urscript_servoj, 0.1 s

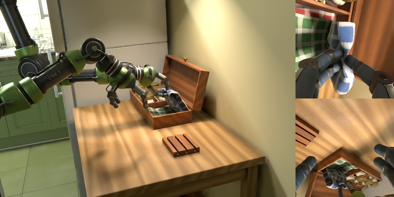R joints -14 -13 127 -19 -71 -119, 467 -121 172, 26 34 -90, -79 62 0, 93, tips 0 -55 145, 12 54 146, -12 55 146. L joints -23 5 84 -80 -29 -98, 670 76 128, 70 7 -71, 71 7 71, 0, tips 0 8 147, 12 -7 148, -12 -8 148. Torso joints 705. Base. Camera 263 -1073 522, 26 91 -33, 95 -29 -7
servoj([-0.2454, -0.2338, 2.2111, -0.3271, -1.2398, -2.0813]) # right
rq_move(67) # right
set_thumb([0.000, -0.055, 0.145]) # right
set_index([0.012, 0.054, 0.146]) # right
set_middle([-0.012, 0.055, 0.146]) # right
servoj([-0.4055, 0.0951, 1.4670, -1.4045, -0.5051, -1.7103]) # left
rq_move(255) # left
set_thumb([0.000, 0.008, 0.147]) # left
set_index([0.012, -0.007, 0.148]) # left
set_middle([-0.012, -0.008, 0.148]) # left
set_torso([0.705])
set_base([0.000, 0.000, 0.0000])

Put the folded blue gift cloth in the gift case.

set_index([0.012, 0.055, 0.146]) # right
servoj([-0.4158, 0.0716, 1.4698, -1.4422, -0.5122, -1.6670]) # left
set_thumb([0.000, -0.026, 0.125]) # left
set_index([0.012, 0.019, 0.133]) # left
set_middle([-0.012, 0.019, 0.133]) # left
set_base([0.000, 0.000, -0.0001])
